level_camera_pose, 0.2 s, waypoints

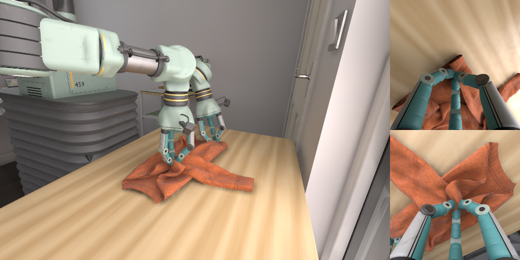R -43 246 482, 0 100 0, -99 0 13, 4, tips 0 -7 146, 9 8 147, -8 8 147. L 85 257 668, 31 94 -15, 80 -34 -49, 3, tips 0 5 144, 9 -4 146, -12 -5 147. Base. Camera 1050, 1 32 95, 100 -5 0
R489561371500600500401500513004t500500500i500500500m500500500 L521564417531594485580466451003t500500500i500500500m500500500 B500500500

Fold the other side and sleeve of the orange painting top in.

R490563370500600500401500513000t500506497i501498500m500496499 L521564417530594485580466450032t500519503i510493501m491493500
